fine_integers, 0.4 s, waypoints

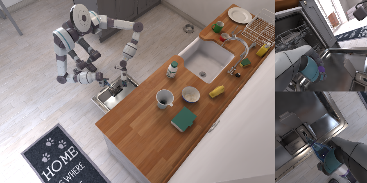R 496 -3 101, -30 71 -64, 17 -62 -77, 11, tips 21 42 151, 30 80 153, 6 67 152. L 737 87 194, 26 -18 -95, -77 55 -31, 21, tips 24 -35 154, 30 -77 155, 6 -76 154. Base. Camera 1587 -725 2147, -30 38 -87, 72 69 5
49595,-305,10060,-22463,-3607,2529,1127,2119,4161,15110,3015,7978,15282,596,6679,15215,73701,8716,19422,-13582,26304,-4206,2127,2415,-3485,15358,3038,-7694,15487,565,-7609,15399,0,0,0

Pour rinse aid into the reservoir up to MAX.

49610,-311,10143,-22495,-3604,2548,0,2412,6101,14576,2957,6895,15065,560,6262,15074,73693,8720,19438,-13582,26303,-4199,626,2475,-4498,15165,2977,-6973,15281,549,-7369,15315,-1,1,0
